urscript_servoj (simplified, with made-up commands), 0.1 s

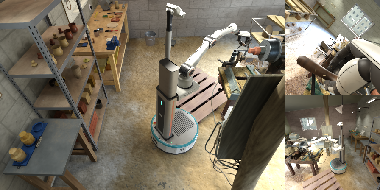R joints -9 54 43 -61 53 42, 963 19 271, 25 -22 -94, 86 -41 32, 26, tips 21 38 176, 29 86 177, 6 85 178, -17 81 172, -39 83 155. Torso joints 574. Base. Camera -965 -942 1387, 33 61 -72, 85 -53 -5
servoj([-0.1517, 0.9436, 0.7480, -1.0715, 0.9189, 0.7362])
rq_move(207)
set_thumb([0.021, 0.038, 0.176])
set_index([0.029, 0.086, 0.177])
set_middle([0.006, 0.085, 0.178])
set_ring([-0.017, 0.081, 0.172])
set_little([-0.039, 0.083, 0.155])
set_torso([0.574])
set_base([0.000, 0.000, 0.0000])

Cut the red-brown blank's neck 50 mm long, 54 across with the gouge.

servoj([-0.1487, 0.9392, 0.7537, -1.0704, 0.9169, 0.7338])
rq_move(235)
set_thumb([0.016, 0.065, 0.168])
set_index([0.029, 0.074, 0.173])
set_middle([0.006, 0.074, 0.173])
set_ring([-0.017, 0.078, 0.172])
set_base([0.000, 0.000, -0.0002])
